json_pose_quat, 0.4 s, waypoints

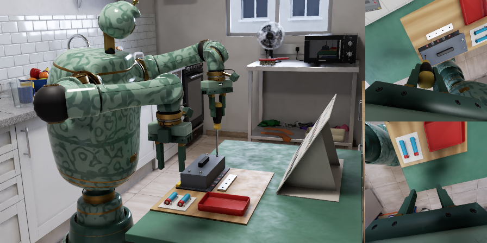R 417 -338 177, 0 1 -100, 99 -11 0, 50. L 454 99 226, 4 -7 -100, -68 -73 3, 29. Base. Camera 768 -1375 568, -28 93 -24, 96 28 -3
{"right": {"position": [0.417, -0.338, 0.177], "rotation": [0.002, -0.744, -0.668, -0.003], "gripper": 0.050}, "left": {"position": [0.454, 0.099, 0.226], "rotation": [0.027, 0.931, -0.364, 0.031], "gripper": 0.029}, "base": [0.000, 0.000, 0.000]}

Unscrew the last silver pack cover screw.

{"left": {"position": [0.454, 0.103, 0.225], "rotation": [0.011, 0.997, 0.072, 0.024], "gripper": 0.019}}
